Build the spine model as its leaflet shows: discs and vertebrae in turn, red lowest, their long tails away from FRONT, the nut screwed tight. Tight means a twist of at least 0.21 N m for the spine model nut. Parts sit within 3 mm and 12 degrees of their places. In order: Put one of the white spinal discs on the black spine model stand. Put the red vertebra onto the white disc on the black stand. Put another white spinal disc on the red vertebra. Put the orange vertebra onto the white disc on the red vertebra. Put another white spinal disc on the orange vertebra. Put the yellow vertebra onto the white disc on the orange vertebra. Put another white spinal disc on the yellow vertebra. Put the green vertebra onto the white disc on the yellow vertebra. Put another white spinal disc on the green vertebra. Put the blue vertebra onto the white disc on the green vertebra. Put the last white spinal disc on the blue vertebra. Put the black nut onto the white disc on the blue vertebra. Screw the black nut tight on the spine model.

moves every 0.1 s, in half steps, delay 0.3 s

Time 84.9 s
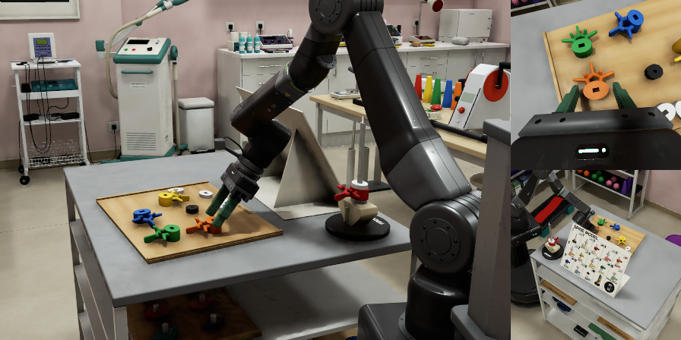C517 R477625563443581484474500596064e541505521

R501498497
R501498497500500500460
R502498499500500500460
R502498499500500500460
hold
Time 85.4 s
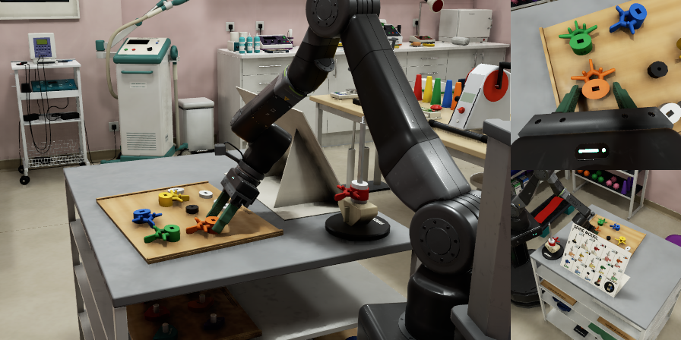C517 R477626563443581484474500597064e541505521

R501498497500500500460
R501498497502500499490
R502498499502500499490
R504498499500500500490
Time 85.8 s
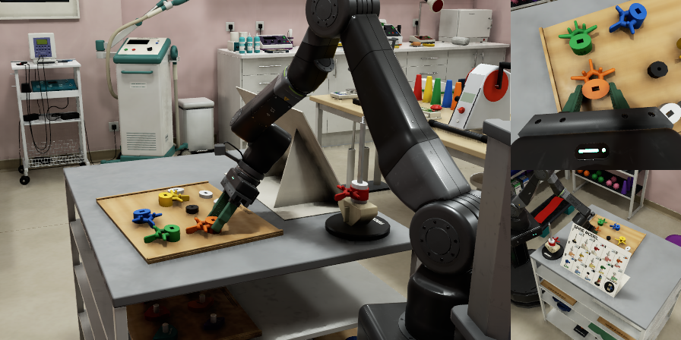C517 R477626563443581484474500597048e541505521

hold
hold
hold
hold
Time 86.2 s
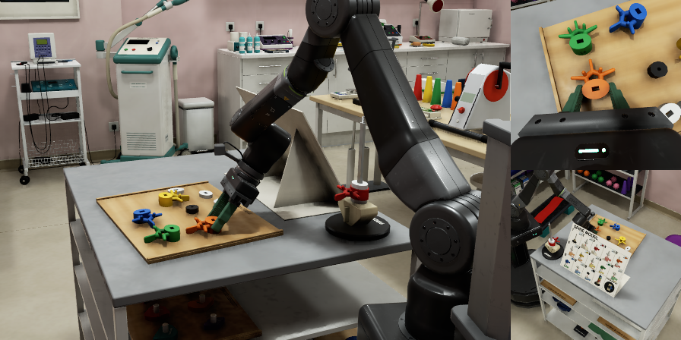C517 R477626563443581485474500597048e541505521

hold
R504486499
R506470498
R516444498
R532424499500498500500
R547414500
R556412500500498500500
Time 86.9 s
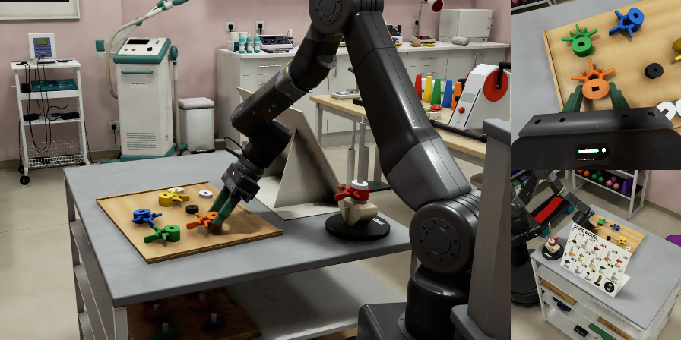C517 R478619563444581485474500597048e544502518

R562412500500496500500
R566414501500496500500
R571418501500496500500
R573420500500496500500
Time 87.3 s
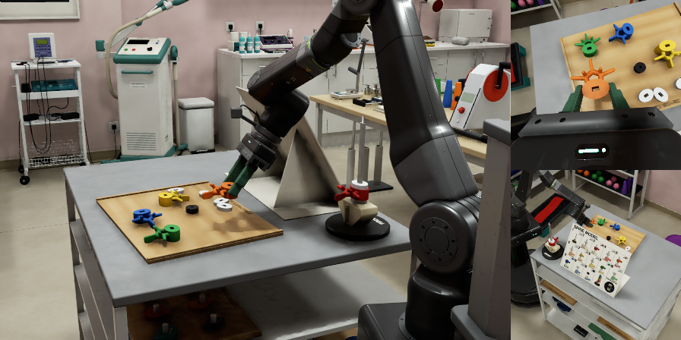C517 R490600564444581484472500596048e557493509

R574420502500496500500
R574422504
R574424504
R577426505499498498500
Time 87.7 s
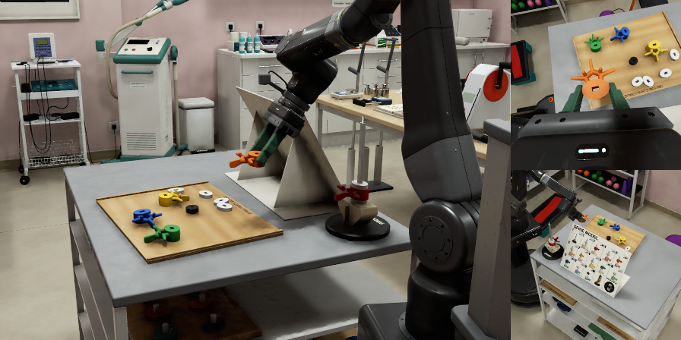C517 R506582564444581483470499595048e569488499

R577426507
R579428507500500500500
R581432506500502500500
R586438508
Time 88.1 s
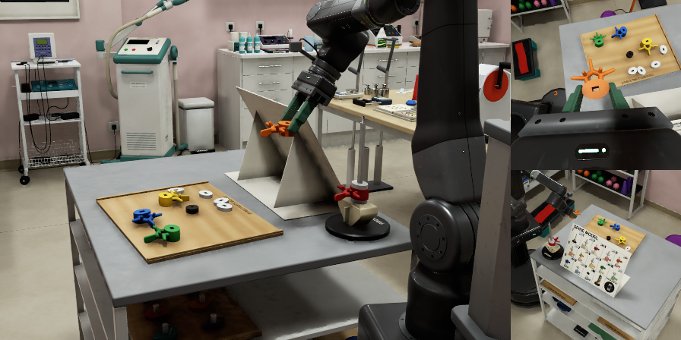C517 R523566566445581482469500595048e577485491

R593452510
R596468511500502500500
R592494511
R583518510
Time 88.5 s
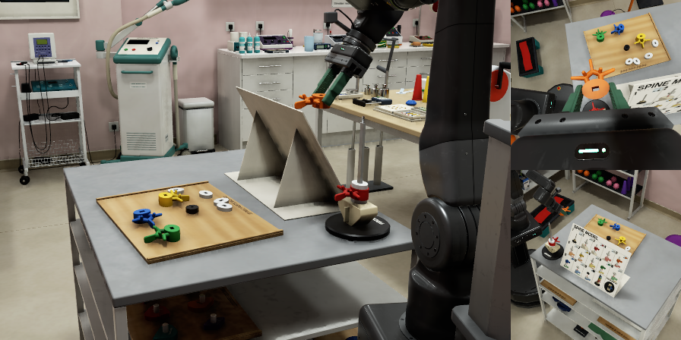C517 R542553567445581483470500595048e581484487

R557532509498500501500
R529534504
R511524500
R504512499
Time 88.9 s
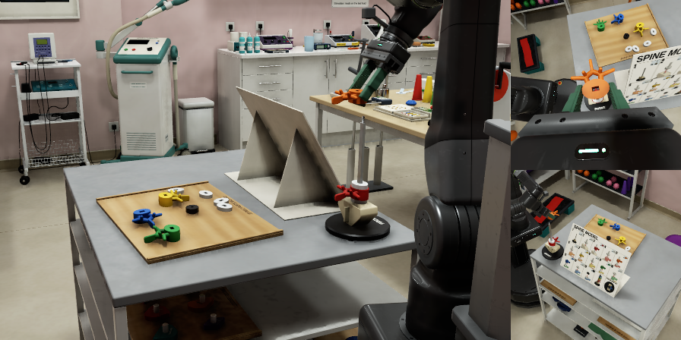C517 R559555570444581483471500596048e584484489

hold
R500502500
hold
hold
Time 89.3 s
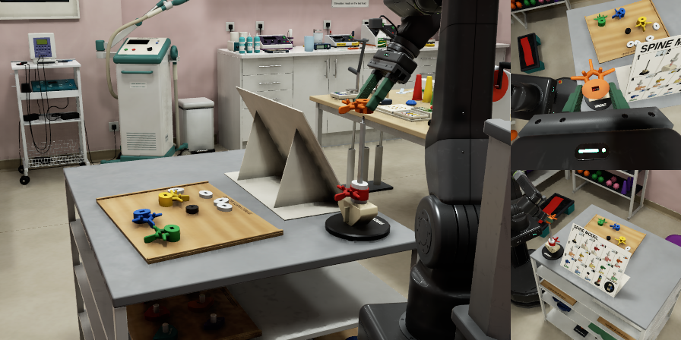C517 R561558570444581483471500596048e584484491

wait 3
R497500497
hold
R499498498
hold
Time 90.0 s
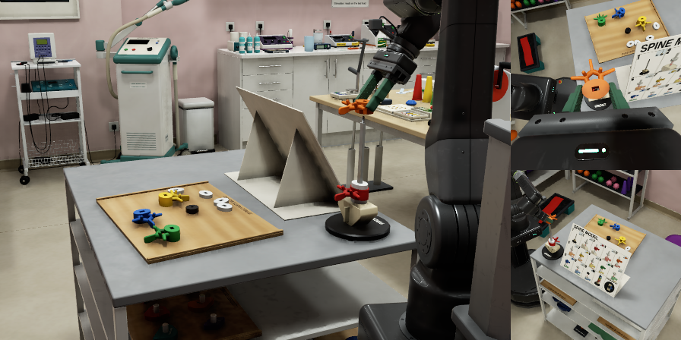C517 R560559570444581483471500596048e584484491

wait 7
R502502499
R502504499
R499506498
R499508498
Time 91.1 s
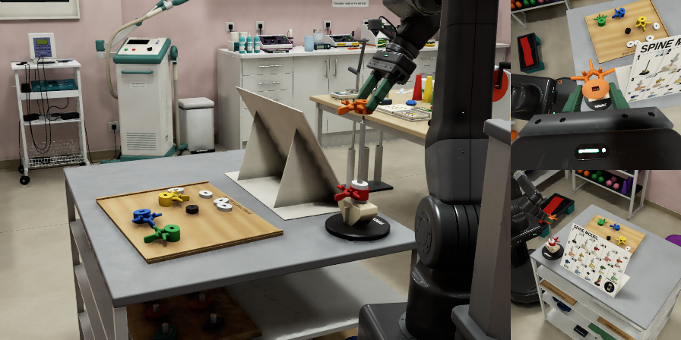C517 R560559570444581483471500596048e584484491

R499508498
R499508498
R499508498
R502510499
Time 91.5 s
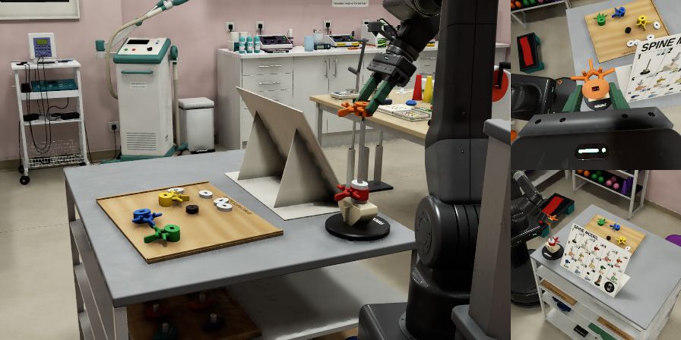C517 R560560570444581483471500596048e584485491

R502510499
R499508498
R499508498
R499508498
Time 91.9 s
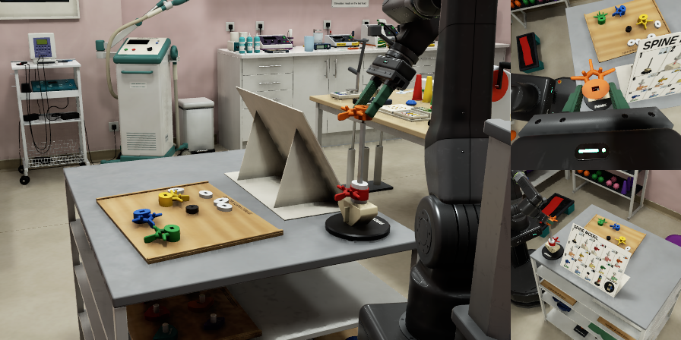C517 R560563570444581483471500596048e584485492

R501508497
R501508497
R500506500
hold
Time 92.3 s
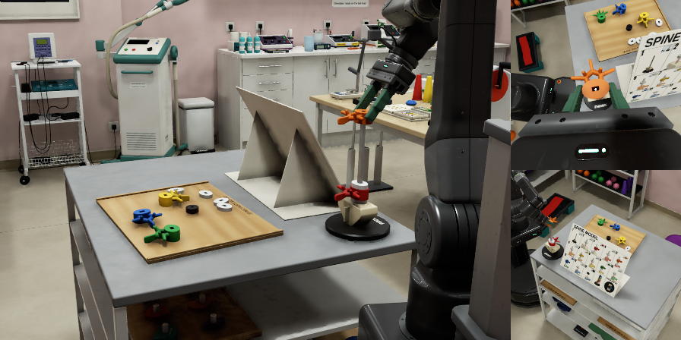C517 R560565570444581483471500596048e584485493

R499500498
hold
hold
R501508497
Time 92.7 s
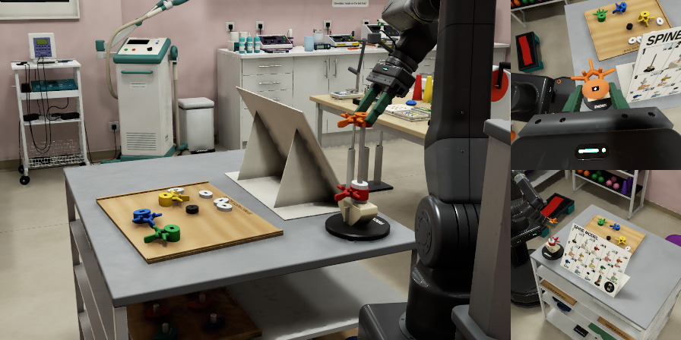C517 R560566570444581483471500596048e584485493

R501522497
R500542500
R500560500
R499572498
R499576498
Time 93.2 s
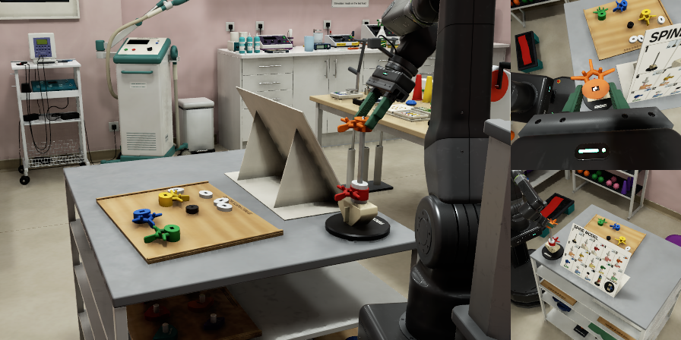C517 R560571570444581483471500596048e584485495

R499576498
R502572499
R502560499
R499544498
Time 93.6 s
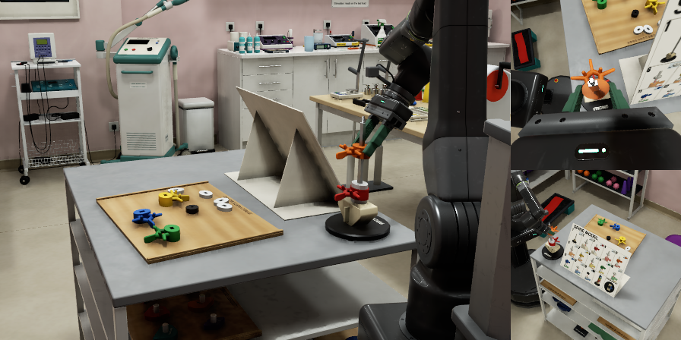C517 R560588570444581483471500596048e583487503

R499526498
R499514498500500500514
R499506498500500500510
hold
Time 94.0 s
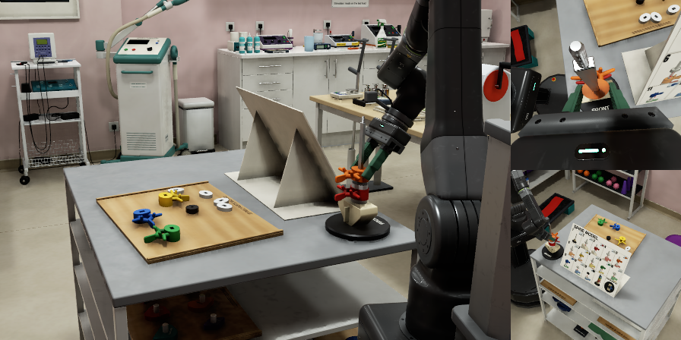C517 R560598570444581483471500596048e583490510

hold
hold
hold
hold
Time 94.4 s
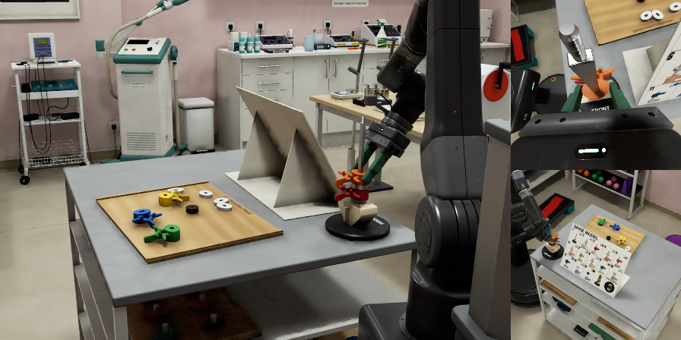C517 R560599570444581483471500596058e583490511

hold
R506486500
R511470502502502499500
R510444503502506499500
R499418503499512498500
R478404504499518498500
R459404505500522500500
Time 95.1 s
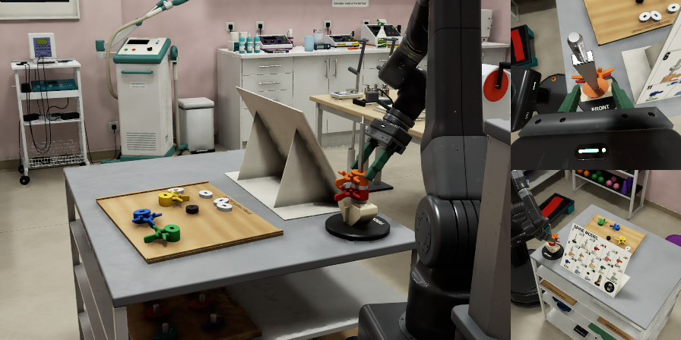C517 R562595571444581484472500596058e584488506

R440410510500528500500
R426420515501532502500
R416432521501532504500
R409444530500534504500
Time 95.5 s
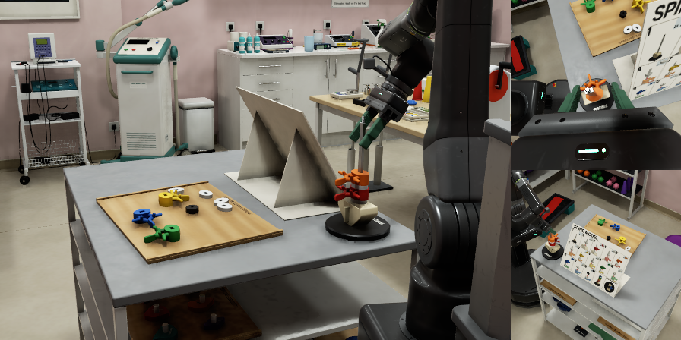C517 R556574572443582492487500599058e583485491

R403462538500538504500
R401474544502538506500
R399488544502536506500
R402500547502536506500
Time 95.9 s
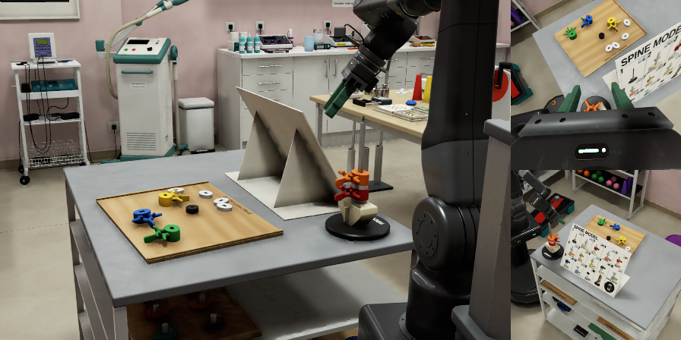C517 R536561578442581507513500599058e581484485

R404514551501536504500
R406522552503536503500
R408534551503534503500
R413540552503532503500
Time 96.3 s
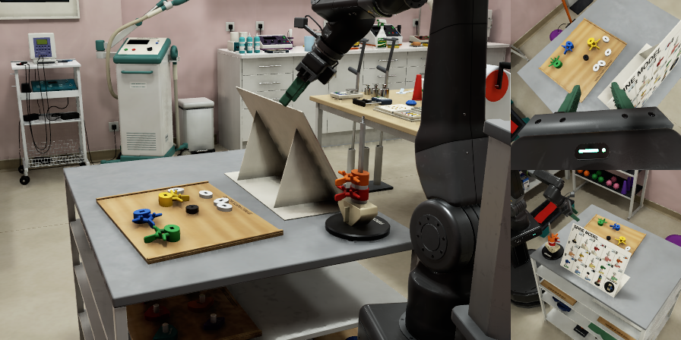C517 R514559588444579524540501592058e574485490

R417548552503532501500
R421554551503530501500
R423558550503528501500
R425560550500528500500
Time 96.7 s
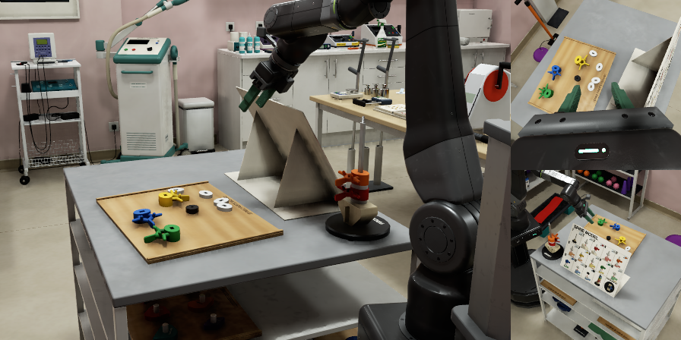C517 R494566600451578539562500578058e561489501

R426564549500528500500
R430566547503526501500
R432568547503524501500
R434570546502524499500
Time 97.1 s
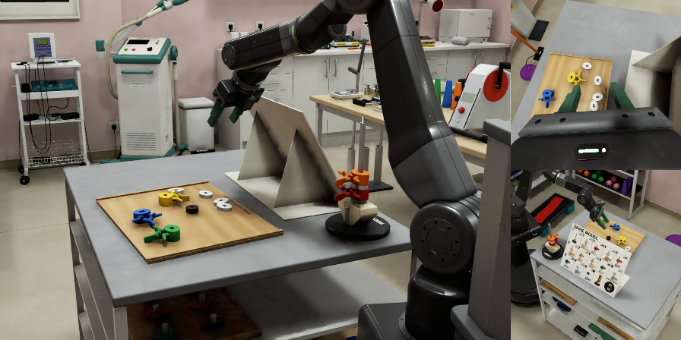C517 R476579611460578548578500563058e544499512

R437574547502524499500
R438576545503522501500
R446578539503518501500
R454576532503514501500
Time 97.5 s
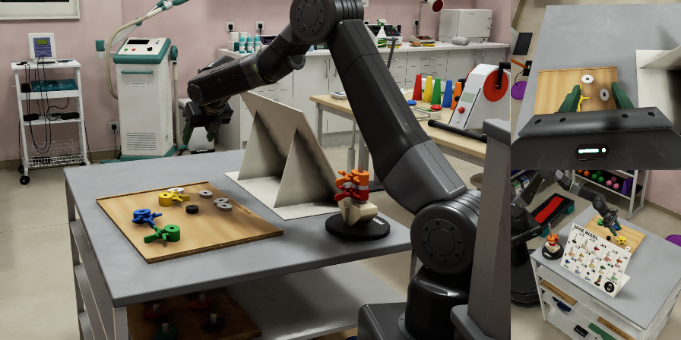C517 R460594621470578556588500547058e527515523

R472564521502510499500
R487548511
R499526503
R502514499
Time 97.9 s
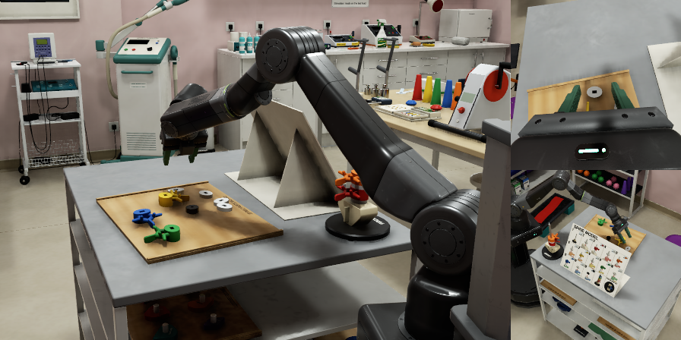C517 R448610629478577560594500535058e515531530

hold
hold
R504498499
hold
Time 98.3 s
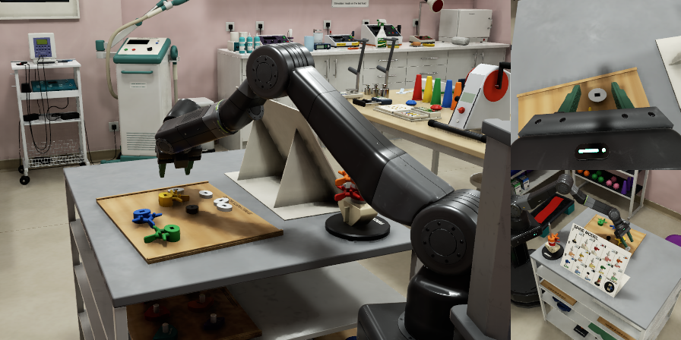C517 R447616630478577560594500534058e514534531

hold
hold
R504496499
hold
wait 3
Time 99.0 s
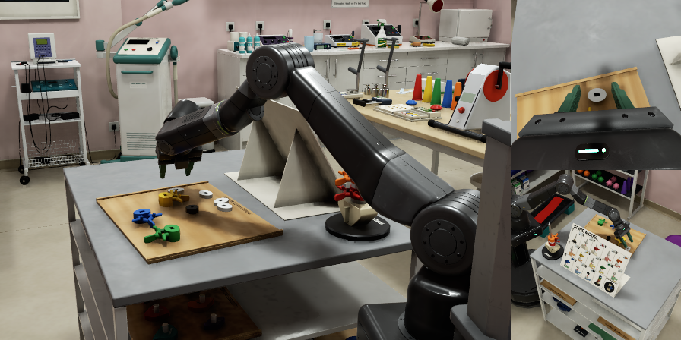C517 R447616630478577560594500534058e514534531

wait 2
R503510497
R503524497
R501538497501498502500
R501544497
R503536497
R501520497
